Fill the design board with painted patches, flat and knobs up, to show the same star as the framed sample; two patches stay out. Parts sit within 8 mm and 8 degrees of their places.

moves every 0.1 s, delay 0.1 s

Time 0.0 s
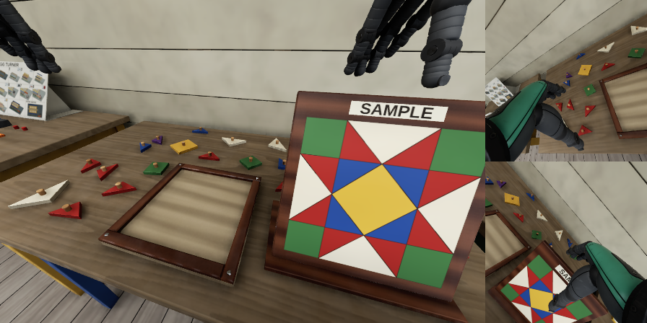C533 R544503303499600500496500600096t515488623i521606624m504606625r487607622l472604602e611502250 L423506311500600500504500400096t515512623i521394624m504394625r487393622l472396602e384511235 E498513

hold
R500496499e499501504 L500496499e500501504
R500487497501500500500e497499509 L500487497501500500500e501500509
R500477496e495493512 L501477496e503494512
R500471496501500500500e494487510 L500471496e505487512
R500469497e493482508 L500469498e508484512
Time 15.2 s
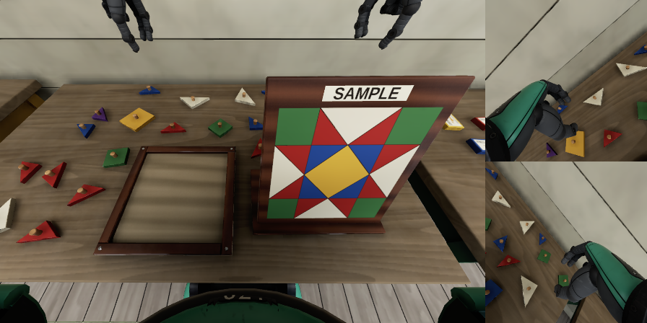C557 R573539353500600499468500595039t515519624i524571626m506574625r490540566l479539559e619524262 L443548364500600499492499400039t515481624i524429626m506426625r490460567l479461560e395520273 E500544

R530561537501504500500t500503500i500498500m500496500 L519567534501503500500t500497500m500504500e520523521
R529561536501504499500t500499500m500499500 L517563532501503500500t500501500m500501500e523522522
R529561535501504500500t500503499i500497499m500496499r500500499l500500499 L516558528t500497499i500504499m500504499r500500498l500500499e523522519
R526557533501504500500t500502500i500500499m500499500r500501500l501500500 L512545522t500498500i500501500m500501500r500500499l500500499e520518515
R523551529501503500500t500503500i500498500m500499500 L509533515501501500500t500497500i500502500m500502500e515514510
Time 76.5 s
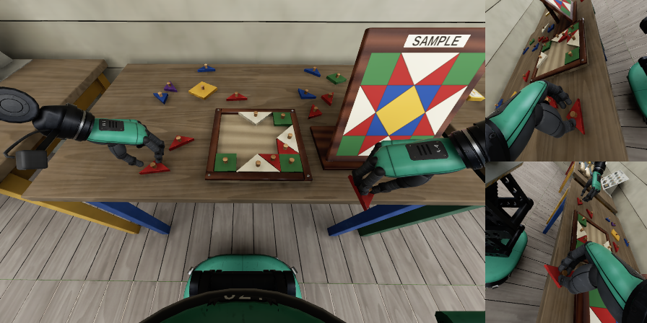C557 R563580286501600500402501521004t515536624i524555625m506556625r490542558l478541552e631528217 L440589307500600500409500458028t515475624i524431625m506432626r490459566l479461559e374530228 E500544

R428499532501495502500
R431499537501499502500e482513587
R434499542501503501500
R441499548501508500500
R447500554501513501500
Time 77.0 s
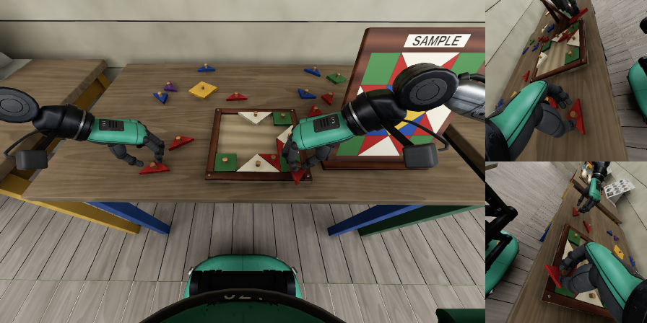C557 R529580303501600499402501518004t515536624i524555625m506556625r490542558l478541552e621534259 L440589307500600500409500458028t515475624i524431625m506432626r490459566l479461559e374530228 E500544

R459500560502520501500e465500549
R472500563502527500500e468496538
R488499562502532500500e474495527
R500499558501534501500e481496518
R510500552502534501500
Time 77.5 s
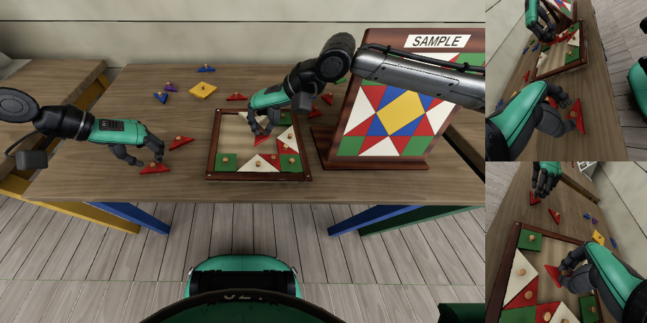C557 R515580332501600499417501556004t515536624i524555625m506556625r490542558l478541552e607533277 L440589307500600500409500458028t515475624i524431625m506432626r490459566l479461559e374530228 E500544

R517501545502532500500
R518503536501527500500
R515507526501521500500
R510508516501514500500
R505505507
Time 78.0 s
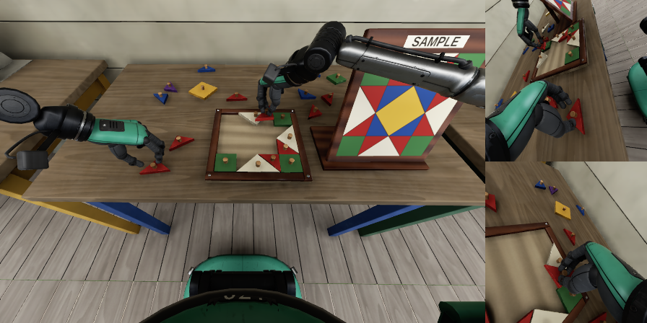C557 R522582351500600499450500587004t515536624i524555625m506556625r490542558l478541552e604533280 L440590307500600500409500458028t515475624i524431625m506432626r490459566l479461559e374530228 E500544

hold
R500500500
hold
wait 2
R500504500499502500500
R501508499498504501500
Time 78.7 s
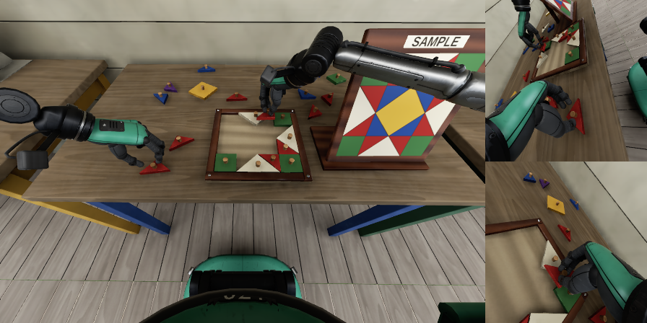C557 R523583352500600500453500588004t515536624i524555625m506556625r490542558l478541552e603534280 L440590307500600500409500458028t515475624i524431625m506432626r490459566l479461559e374530228 E500544

R501511499
R501511500499502500500
R500510500
R500509500
R501507501
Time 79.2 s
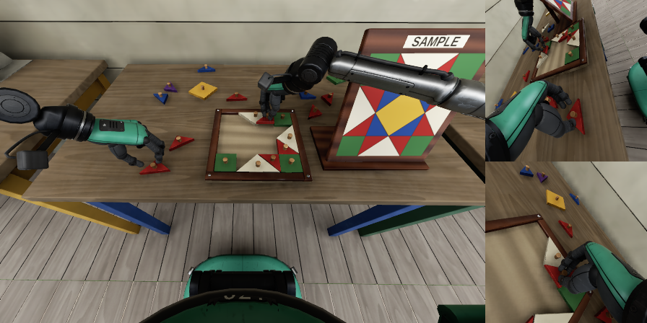C557 R523588352499600498457502590004t515536624i524555625m506556625r490542558l478541552e603536280 L440590307500600500409500458028t515475624i524431625m506432626r490459566l479461559e374530228 E500544

R502507503e500499500
R502505503
R502503503
hold
R501501501
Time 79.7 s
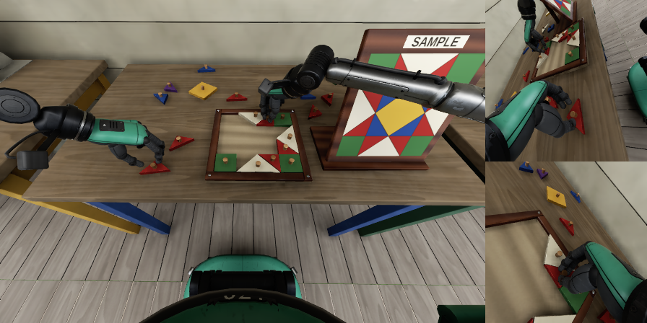C557 R524590353499600498457502590004t516535624i524555625m506555625r490542558l478541552e603536280 L440590307500600500409500458028t515475624i524431625m506432626r490459566l479461559e374530228 E500544

L500500500
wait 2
Rt500503499i499498499m500499499 L499507501t500495500i500505500m500505500
R501502500t500499500i500499500m500499500 L499514502
Ri500501500m500501500 L499516501i500505500m500506500
Rt500498500i500502500m500502500 L500512501t500496500i500505500m500506500
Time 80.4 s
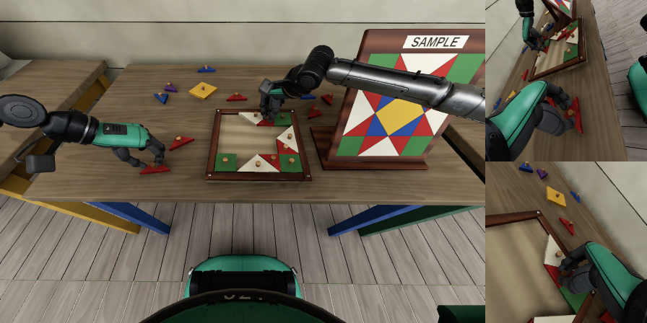C557 R524590353499600498457501590005t516535624i524555625m506555625r490542558l478541552e603536280 L439594307500600500409500458019t515471624i524436625m506437626r490459566l479461559e374531229 E500544

Rt500498500i500503500m500503500 Lt500496500i500505500m500506500
R501500500t500497500i500504500m500504500 Li500505500m500506500
R500492500t500490500i501511500m500511500r500499502l500499502 L500500500t500496500i500505500m500506500
R500482501t499487500i501515500m500511500r501497503l501498503 Lt500496500i500505500m500506500
R500475506500503500500t499492500i499511500r500499506l500498505 Lt500496500i500506500m500501500
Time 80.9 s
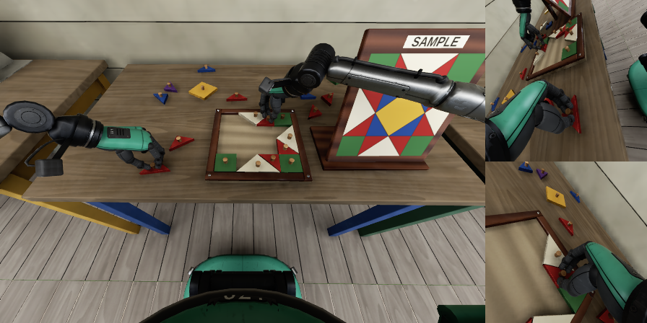C557 R524587353499600498457502590024t516526624i525565625m506566625r490541559l478540554e603535280 L439595307500600500409500458007t515466625i524443626m506445626r490459566l479461559e374531229 E500544

R500473511501506500500t500498500i499504500 Lt500499500i500503500m500502499
R499467520501511500500t500502500i499499500l500500503 Lt500495498i499502498m500503498l500500499
R499459527501514499500r500500502 L500499500t500492497i499503498m500505497r500500497l501500497
R499450534501518499500r500500502l501500502e474476517 L500492500m500504498
R499447537501520499500e468473518 L501484500t501492498i499504499m500505498r500500497
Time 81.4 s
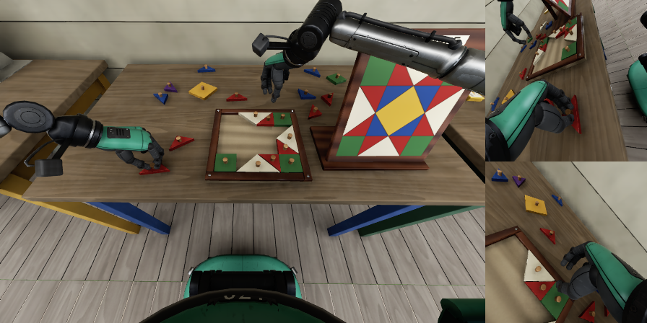C557 R524569364499600499476501597029t515525624i524569625m506569625r490540565l478539559e596528285 L439594307500600500409500458005t515465624i524444625m507446625r490460563l479461557e374531229 E500544

R499450537501521499500e463474517 L506478501500498500500r500500497l501500498
R499457535501519499500r500500501e461478515 L514477504500497500500l500500498
R500469530501516499500e465483511 L528476510500495500500
R500480523501512499500 L541478514500492500500t500492498m499504499r500500497l500499498
R500491513501507500500 L553483520500489500500e511511547
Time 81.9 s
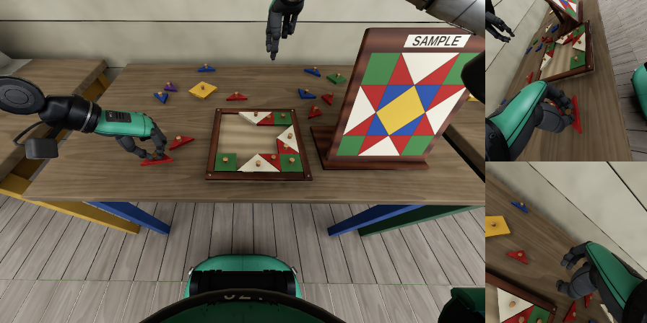C557 R523550379500600499505501600029t515525624i524569625m506569625r490540566l479539560e578518292 L450583311500600500413500452005t516465624i524445625m507446625r490460560l479461554e375533236 E500544

R500497505501503500500 L561492522500488500500e518513557
L565497523500488500500r500499499l500499499e526515562
L566499523500487500500e533516562
L566499524501486500500e541513561
L566500524501486500500m500504498r500499499l500499499e547511558
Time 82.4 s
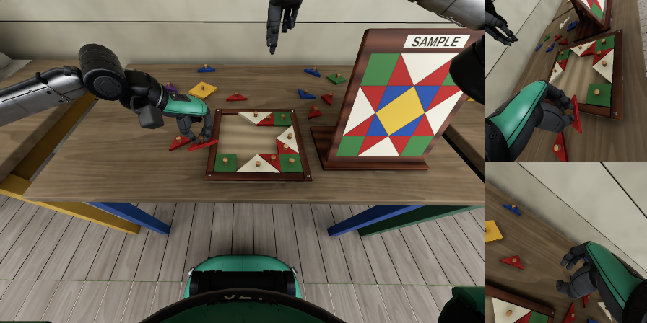C557 R523550381500600500508500600029t515525624i524569625m506569625r490540566l479539560e577517292 L481581322499600499425499434004t516465624i524444626m506446626r490459558l479459553e389540266 E500544

L566500524501487500500e553508553
L566500523501487500500e558506547
L567500523501487500500e563502541
L566500523501487500500e565500534
L561501522501488500500e564499526
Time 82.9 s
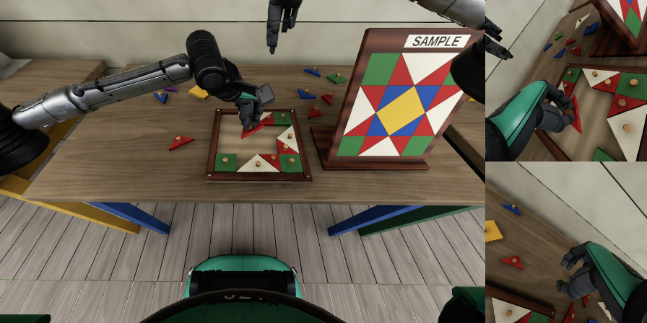C557 R523550381500600500508500600029t515525624i524569625m506569625r490540566l479539560e577517292 L514581334499600499442499419004t516465624i524444626m506447626r490458557l478458552e419542289 E500544

L554501520501489500500e558499518
L540505515501491500500e544500511
L527508510501494500500e530502505
L512507505
L504503502
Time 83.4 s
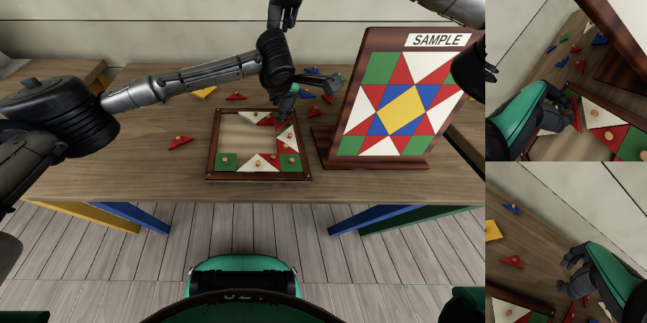C557 R523549381500600500508500600029t515525624i524569625m506569625r490540566l479539560e577517292 L532583341499600499453499412004t516465624i524444626m506447626r490458557l478458552e439542294 E500544

hold
hold
hold
hold
L500504500501501500500
L499508501501502500500
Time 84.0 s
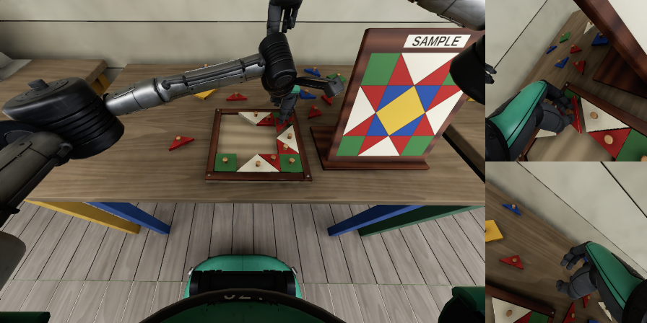C557 R523550381500600500508500600029t515525624i524569625m506569625r490540566l479539560e577517292 L532584341500600500452500412004t516465624i524444626m506447626r490458557l478458552e439542294 E500544

L499512501501502500500
L499511500
L500510499
L501508500
L503508501
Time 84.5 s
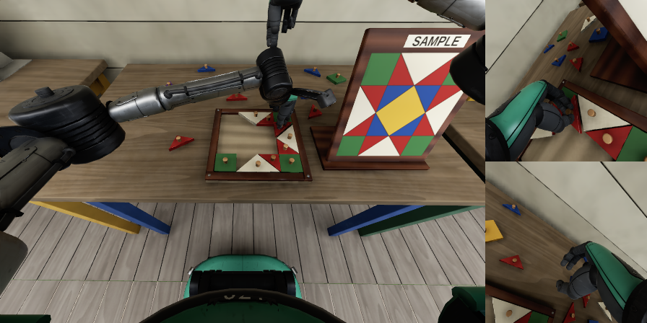C557 R523550381500600500508500600029t515525624i524569625m506569625r490540566l479539560e577517292 L532589341499600501451501413004t516465624i524444626m506447626r490458557l478458552e438545294 E500544

L504507502
L504505502
L502503502
L501502501
hold
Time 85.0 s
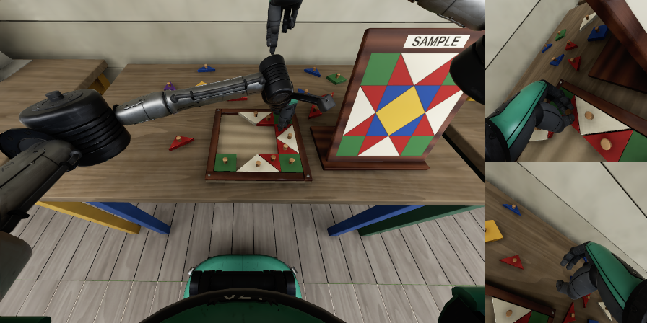C557 R523550381500600500508500600029t515525624i524569625m506569625r490540566l479539560e577517292 L533592342499600501451501413004t516466625i524445625m506447626r490458557l478458552e440546294 E500544

hold
R500493498500497500500 Lt499494498i500503499m500502499
R498485495500493500500 L500502501t500498500i500501500m500501500
R496475491500487500500 Lt500501500i500499500m500499500
R494470487499482500500 L500502500t500501500i500498500m500498500
R493465484500478500500 Lt500502500i500498500m500498500
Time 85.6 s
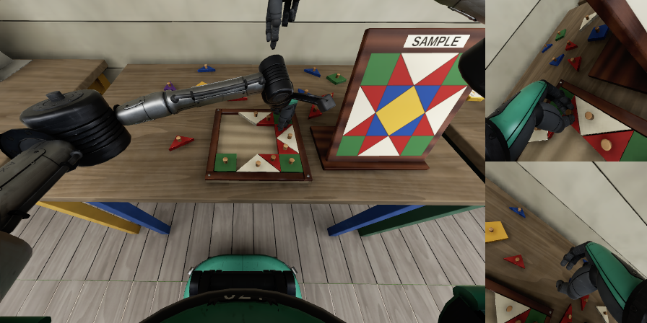C557 R522543378500600500495500600029t515525624i524569625m506569625r490540566l479539560e579515291 L533592342500600501451501413006t516467625i524444626m506446626r490458557l478458552e440546294 E500544

R492464482500476500500 L500500500t500503500i500497500m500497500
R492466482500477500500 L500492500t500506500i500494500m500492500r500500501l500501501
R492471483499479500500 L499482500t500512500i500489500m500486500r500502503l501502503
R494480487499482500500 L495475504t499508500m500489500r500501506l500501502
R495487490499487500500e501495498 L488476510t499503500r500501505l501502503e493486502
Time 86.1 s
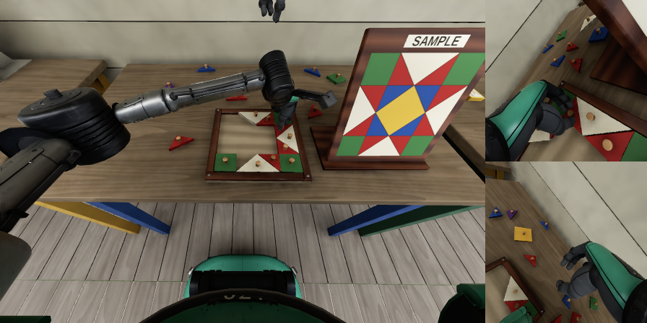C557 R518527369500600500458500591029t515525624i524569625m506569625r490540566l479539560e581512290 L533587342499600501451501413025t516475625i524435626m506435626r490459559l479460554e440544294 E500544

R498494495500493501500 L475484521499500500500t500498500r500500504l500501505
R499497498 L463491532
L453496541r500500502
L448498545r500500502
L446498547500501499500
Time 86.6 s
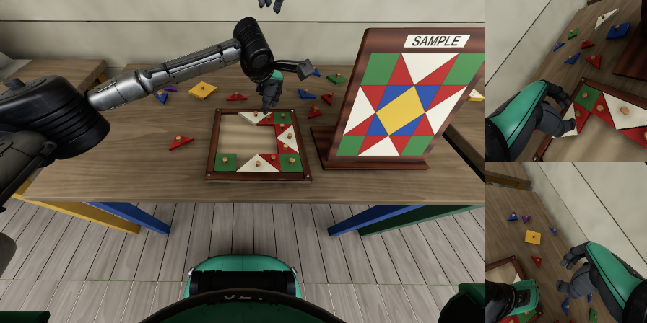C557 R517524368500600500450500587029t515525624i524569625m506569625r490540566l479539560e582511289 L517581356499600500451500413028t515475625i524432626m506432626r490460565l478461559e430541293 E500544

L447498546e485496497
L450495543
L455493538
L465493530
L475494522
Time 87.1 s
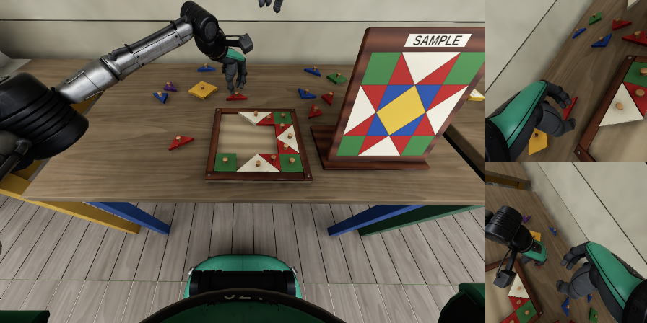C557 R517524367500600500450500587029t515525624i524569625m506569625r490540566l479539560e582511289 L492580378500600500450500413028t515475625i524432626m506432626r490460566l478461559e427539292 E500544

L487497512
hold
hold
hold
hold
hold
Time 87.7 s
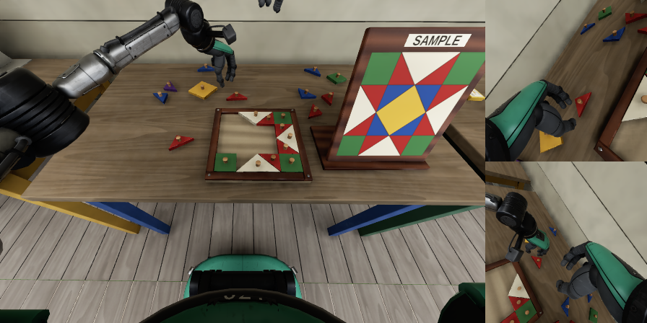C557 R517524367500600500450500587029t515525624i524569625m506569625r490540566l479539560e581511289 L487579382500600500450500413028t515475625i524432626m506432626r490460566l478461559e427539292 E500544

R500500499
hold
R500499499
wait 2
B501499499
B504495497
R500500500 B510489493
B515482488
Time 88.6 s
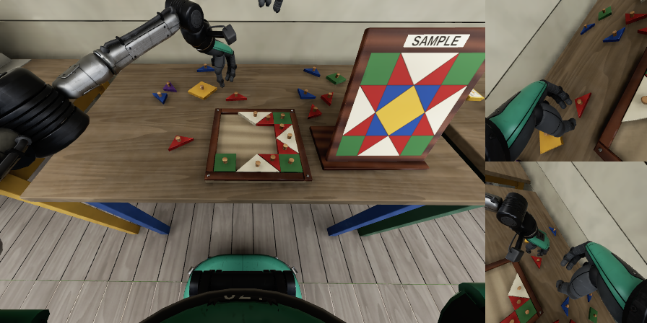C557 R517524367500600500450500587029t515525624i524569625m506569625r490540566l479539560e583511290 L487579382500600500450500413028t515475625i524432626m506432626r490460566l478461559e429539294 E500544

B520477484
B524471481
B529467478
B532463476
B534460474
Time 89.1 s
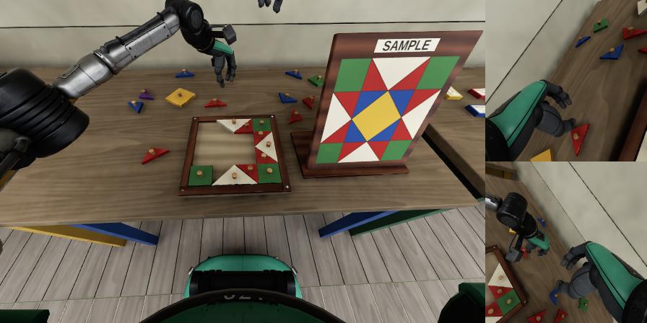C557 R517524367500600500450500587029t515525624i524569625m506569625r490540566l479539560e584511290 L487579382500600500450500413028t515475625i524432626m506432626r490460566l478461559e430539295 E500544

B535458472
B536457471
B536457472
B535458473
B533461474
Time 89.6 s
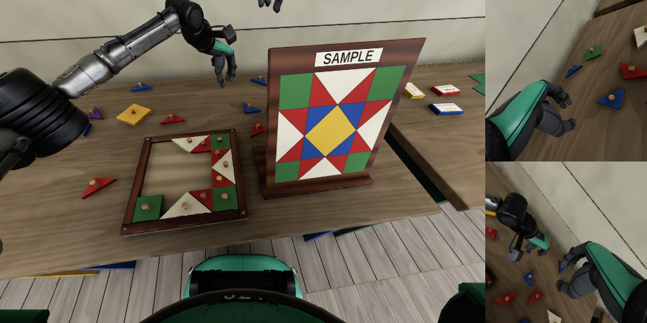C557 R517524367500600500450500587029t515525624i524569625m506569625r490540566l479539560e584511290 L487579382500600500450500413028t515475625i524432626m506432626r490460566l478461559e430539295 E500544

B531464476
B527468479
B523472482
B519478485
B515484489
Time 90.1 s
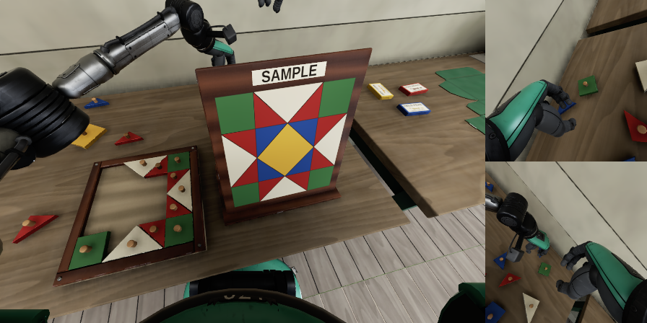C557 R517524367499600500450500587029t515525624i524569625m506569625r490540566l479539560e583511289 L487579382500600500450500413028t515475625i524432626m506432626r490460566l478461559e428539293 E500544

R498499499500500499500 B509490493
hold
hold
R499498497
L499499499
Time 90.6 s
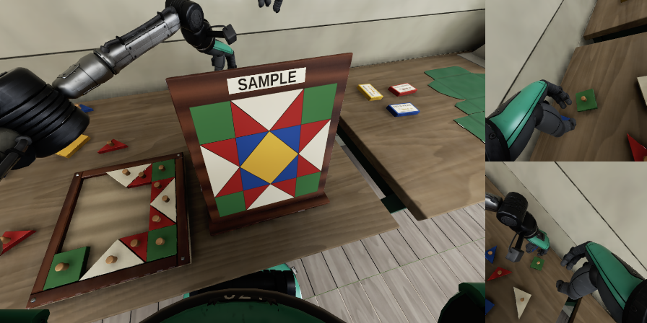C557 R517524367500600500450500587029t515525624i524569625m506569625r490540566l479539560e581511289 L487579382500600500450500413028t515475625i524432626m506432626r490460566l478461559e427539292 E500544

hold
hold
hold
hold
E504500
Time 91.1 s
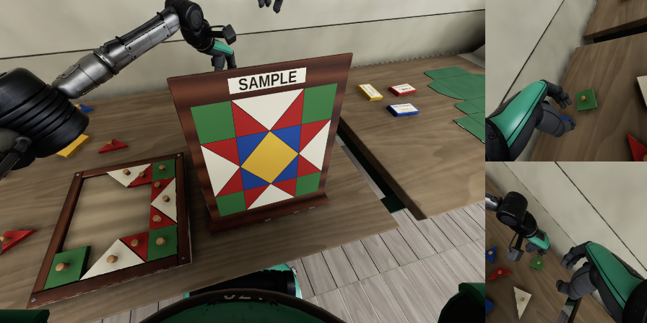C557 R517524367500600500450500587029t515525624i524569625m506569625r490540566l479539560e581511289 L487579382500600500450500413028t515475625i524432626m506432626r490460566l478461559e427539292 E500544

E521501
E544504
E560505
E555505
hold
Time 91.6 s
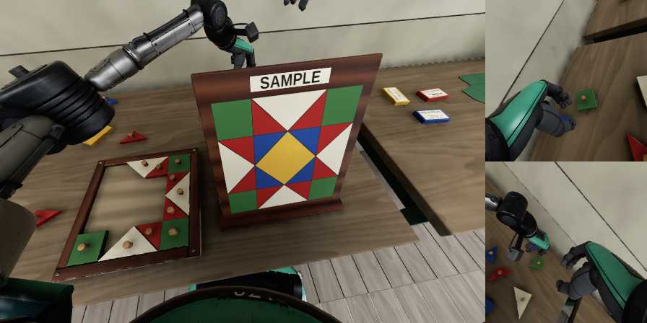C557 R539524363500600500465500594029t515525624i524569625m506569625r490540566l479539560e590511276 L512579383500600500437500422028t515475625i524432626m506432626r490460566l478461559e438539304 E509545

hold
hold
hold
hold
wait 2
L506505501500498500500
